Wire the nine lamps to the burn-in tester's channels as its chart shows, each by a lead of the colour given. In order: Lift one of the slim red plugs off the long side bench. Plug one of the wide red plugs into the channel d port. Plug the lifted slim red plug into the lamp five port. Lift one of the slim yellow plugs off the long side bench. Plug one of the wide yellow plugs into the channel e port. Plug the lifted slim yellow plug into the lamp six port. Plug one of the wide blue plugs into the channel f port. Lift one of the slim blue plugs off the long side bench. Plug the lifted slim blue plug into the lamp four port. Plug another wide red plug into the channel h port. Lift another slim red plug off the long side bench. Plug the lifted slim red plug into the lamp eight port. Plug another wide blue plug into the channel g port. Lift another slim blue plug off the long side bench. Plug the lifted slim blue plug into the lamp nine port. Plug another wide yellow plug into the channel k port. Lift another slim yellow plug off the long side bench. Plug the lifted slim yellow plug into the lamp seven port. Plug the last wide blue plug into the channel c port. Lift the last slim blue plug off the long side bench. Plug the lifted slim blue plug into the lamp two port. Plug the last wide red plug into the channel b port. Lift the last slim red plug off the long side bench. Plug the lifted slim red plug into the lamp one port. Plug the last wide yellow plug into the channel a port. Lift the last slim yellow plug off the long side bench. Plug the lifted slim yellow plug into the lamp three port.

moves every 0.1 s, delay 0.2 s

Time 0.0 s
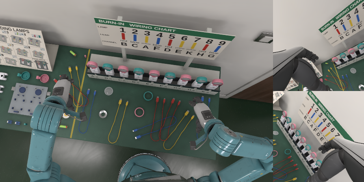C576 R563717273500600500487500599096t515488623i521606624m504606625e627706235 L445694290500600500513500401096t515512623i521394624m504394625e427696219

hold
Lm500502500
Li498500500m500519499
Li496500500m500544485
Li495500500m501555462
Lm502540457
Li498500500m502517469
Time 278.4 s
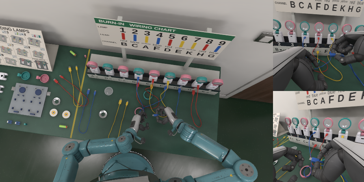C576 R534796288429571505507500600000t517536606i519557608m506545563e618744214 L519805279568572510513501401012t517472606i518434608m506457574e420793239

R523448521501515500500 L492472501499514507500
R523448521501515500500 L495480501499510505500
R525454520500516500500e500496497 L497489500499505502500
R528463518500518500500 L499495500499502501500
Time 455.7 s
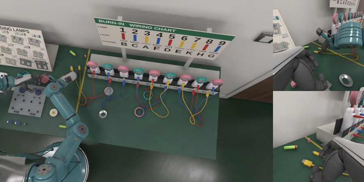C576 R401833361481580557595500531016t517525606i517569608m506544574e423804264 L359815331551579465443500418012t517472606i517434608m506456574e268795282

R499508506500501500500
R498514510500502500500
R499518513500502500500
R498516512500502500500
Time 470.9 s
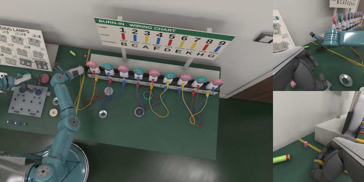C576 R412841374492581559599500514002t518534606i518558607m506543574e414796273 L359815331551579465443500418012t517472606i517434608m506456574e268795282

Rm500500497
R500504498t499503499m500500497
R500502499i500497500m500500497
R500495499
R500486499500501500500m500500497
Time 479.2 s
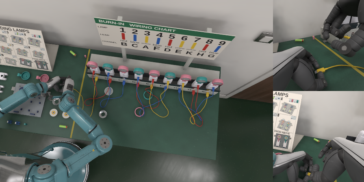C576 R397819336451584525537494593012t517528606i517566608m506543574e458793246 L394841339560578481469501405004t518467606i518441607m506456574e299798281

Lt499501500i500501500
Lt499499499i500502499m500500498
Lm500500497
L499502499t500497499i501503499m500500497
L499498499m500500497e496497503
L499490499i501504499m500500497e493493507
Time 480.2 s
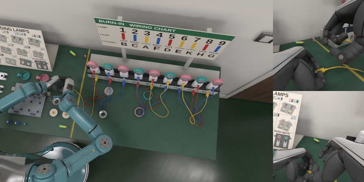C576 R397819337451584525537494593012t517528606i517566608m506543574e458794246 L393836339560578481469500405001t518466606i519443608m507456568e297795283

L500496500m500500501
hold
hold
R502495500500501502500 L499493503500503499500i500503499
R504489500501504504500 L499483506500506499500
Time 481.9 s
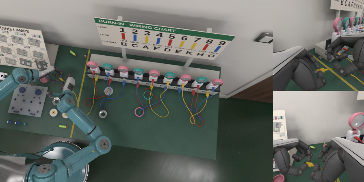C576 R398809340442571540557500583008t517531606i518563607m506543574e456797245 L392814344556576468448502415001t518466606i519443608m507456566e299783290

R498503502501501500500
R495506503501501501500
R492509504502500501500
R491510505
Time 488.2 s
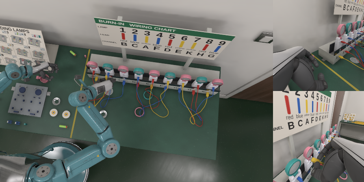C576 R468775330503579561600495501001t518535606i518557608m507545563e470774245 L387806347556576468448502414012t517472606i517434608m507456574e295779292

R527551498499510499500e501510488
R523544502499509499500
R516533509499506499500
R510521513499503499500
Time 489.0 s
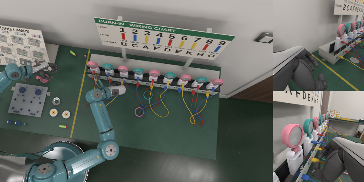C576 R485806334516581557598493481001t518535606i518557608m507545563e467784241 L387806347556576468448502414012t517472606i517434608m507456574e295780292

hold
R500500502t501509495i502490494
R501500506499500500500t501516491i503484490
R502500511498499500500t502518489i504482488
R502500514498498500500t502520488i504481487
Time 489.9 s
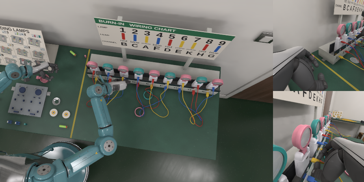C576 R486806339516582554598493483001t518535606i519557608m507545563e465784247 L387806347556576468448502414012t517472606i517434608m507456574e295780292

R500500500
hold
R500500500500501500500
R500500500500503501500
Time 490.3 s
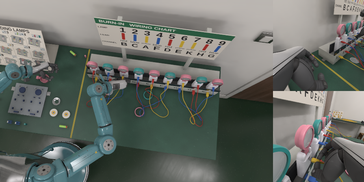C576 R486806340515583554598492484001t517535606i519557608m507545563e464784247 L387806347556576468448502414012t517472606i517434608m507456574e295780292

R500500500500504502500
hold
R501500501
R501500502
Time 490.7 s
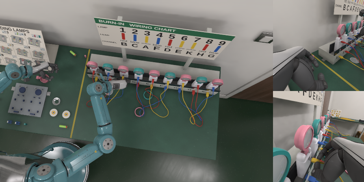C576 R486806340516583554598494480001t517535606i519557608m507545563e463784249 L387806347556576468448502414012t517472606i517434608m507456574e295780292

R500500502
R500500502
R500500503
R500500503 L500500500
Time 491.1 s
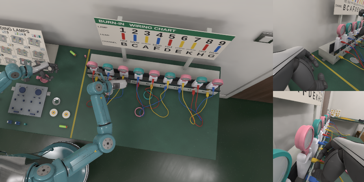C576 R486806341516583554598494480001t517535606i519557608m507545563e463784249 L387806347556576468448502414012t517472606i517434608m507456574e295780292

R500500503
R500500503
hold
R499500502500500500500
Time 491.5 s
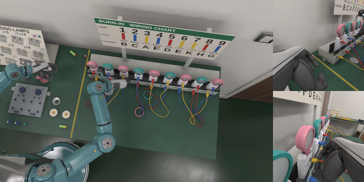C576 R486806341516583554598494480000t516536606i519557608m507545563e463784250 L387806347556576468448502414012t517472606i517434608m507456574e295780292

hold
R499500503500501501500
R499500504500503503500
R498500505501505505500
R499500505501504504500
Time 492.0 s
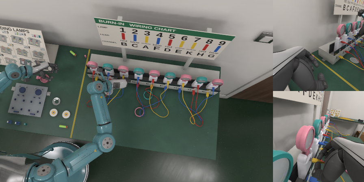C576 R486806341516583553598495479000t516536606i519557608m507545563e462784250 L387806347556576468448502414012t517472606i517434608m507456574e295780292

R499500506
Rt505518490i505480486
hold
R500500504
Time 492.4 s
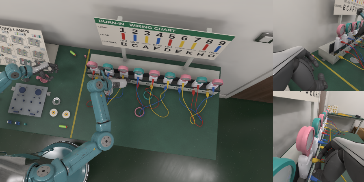C576 R486806342515583553596499474000t515536605i518558609m507545563e461784253 L387806347556576468448502414012t517472606i517434608m507456574e295780292

hold
R500500504500500501500
R499500505500501502500
R499500505501502504500
R499500506
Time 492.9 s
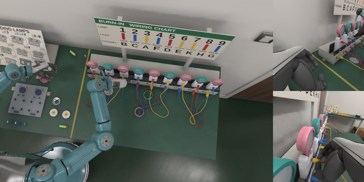C576 R486806342514584553596500473000t515536605i518557609m507545563e460784253 L387806347556576468448502414012t517472606i517434608m507456574e295780292

R500500507
R500500508
R500500508500500500500
hold
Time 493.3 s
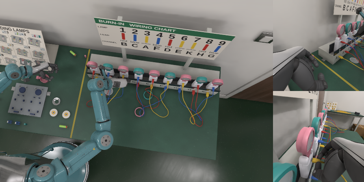C576 R486806343513583554596503472000t515536605i518557609m507545563e460784254 L387806347556576468448502414012t517472606i517434608m507456574e295780292

hold
hold
R499499503
R499499501t505514493i504484489
Rt501505498i501494497
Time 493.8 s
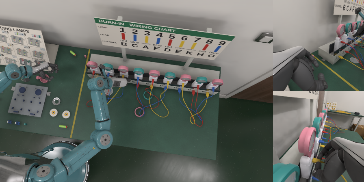C576 R486806343513584553596503471000t515536605i518557609m507545563e460784254 L387806347556576468448502414012t517472606i517434608m507456574e295780292

Rt500499500i500501500
hold
Rt500498500i500502500
Rt500497500i500502500
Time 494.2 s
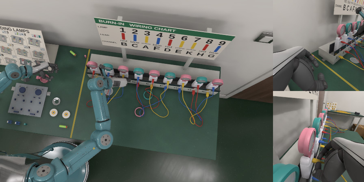C576 R486806343513583553596503471002t515535605i518559609m507545563e460784254 L387806347556576468448502414012t517472606i517434608m507456574e295780292

Rt500494501i499507499m500500502
Rt501494502i499508499m500499506
Rt502497501i500505499m500498507
Rt502499500i500501499m500499507
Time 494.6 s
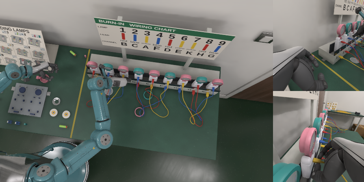C576 R486806343513584553596503471010t515529606i517565608m507544565e460784254 L387806347556576468448502414012t517472606i517434608m507456574e295780292

Ri500499500m500500505
hold
Ri500499500m500501502
hold
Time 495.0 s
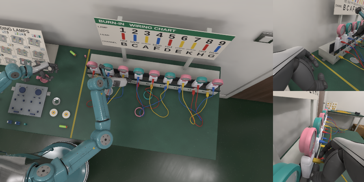C576 R486806343513584553596503471012t517528606i517566608m507543573e460784254 L387806347556576468448502414012t517472606i517434608m507456574e295780292

hold
R500499499 L499496494
R500496497 L498492486
R499490493e506495495 L496486473
R498484489e509493493 L494479463
R496478481 L493476457e471500500
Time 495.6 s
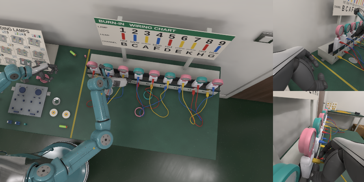C576 R486805342513584553596503471012t517528606i517566608m507544574e461783253 L386804343557576468448503414012t517472606i517434608m507456574e289781292

R495475474 L494478458
R494474465 L495483468
R494475458 L497489480
R494477457 L499494491
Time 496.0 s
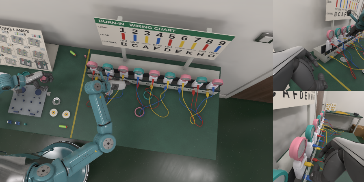C576 R484795333513583554596503472012t517528606i517566608m507544574e467780246 L383795326557576469449503414012t517472606i517434608m507456574e279781292

R494480460e517488472
R495486470 L500500500
R497491481
R499496491
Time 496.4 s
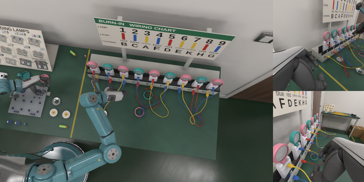C576 R481786316513583554596503472012t517528606i517566608m507544574e473776235 L383792322557576468448502414012t517472606i517434608m507456574e278781292

hold
hold
hold
hold
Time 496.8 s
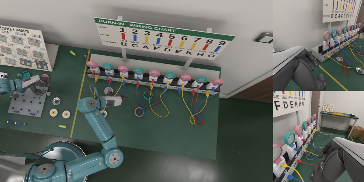C576 R480784313513583553596503471012t517528606i517566608m507544574e474775234 L383792322556576468448502414012t517472606i517434608m507456574e278781292

hold
hold
hold
hold
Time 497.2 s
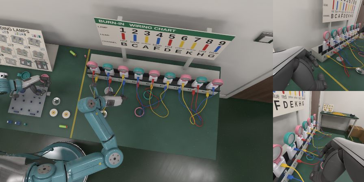C576 R480784313513584553596503471012t517528606i517566608m507544574e474775234 L383792322556576468448502414012t517472606i517434608m507456574e278781292

hold
hold
hold
hold
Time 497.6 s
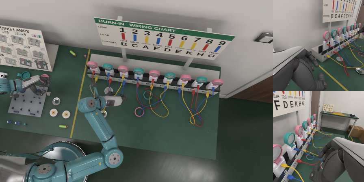C576 R480784313513584553596503471012t517528606i517566608m507544574e474775234 L383792322556576468448502414012t517472606i517434608m507456574e278781292

done
